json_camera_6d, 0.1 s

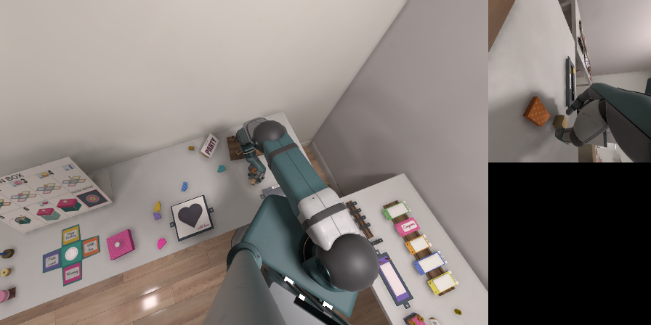R 53 87 993, -24 80 54, 86 44 -27, 19, tips 15 23 124, 15 70 125, 7 44 65. Base. Head 31 69. Camera 984, 0 -36 -93
{"arm": {"position": [0.053, 0.087, 0.993], "rotation": [0.454, -0.404, 0.794, 0.859, 0.436, -0.269], "gripper": 0.019, "thumb": [0.015, 0.023, 0.124], "index": [0.015, 0.070, 0.125], "middle": [0.007, 0.044, 0.065]}, "base": [0.000, 0.000, 0.000], "head": [0.533, 1.198]}

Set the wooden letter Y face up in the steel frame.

{"arm": {"position": [0.053, 0.087, 0.993], "rotation": [0.453, -0.404, 0.795, 0.859, 0.436, -0.268], "gripper": 0.023, "thumb": [0.015, 0.021, 0.124], "index": [0.015, 0.072, 0.125], "middle": [0.006, 0.044, 0.071]}, "base": [0.000, 0.000, 0.000], "head": [0.533, 1.198]}
